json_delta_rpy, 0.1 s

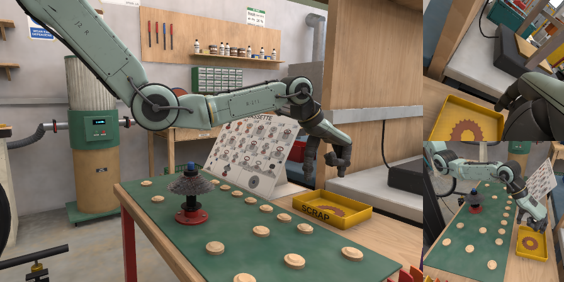R 800 -7 117, 1 0 -100, 100 -1 1, 60, tips 19 3 149, 19 110 150, 8 53 90, -14 49 79. Base. Camera 288 -624 340, 27 95 -18, 96 -28 0

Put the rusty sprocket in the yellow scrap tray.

{"arm": {"position": {"x": -10.0, "y": -0.2, "z": 11.4}, "grip": 0.59}}
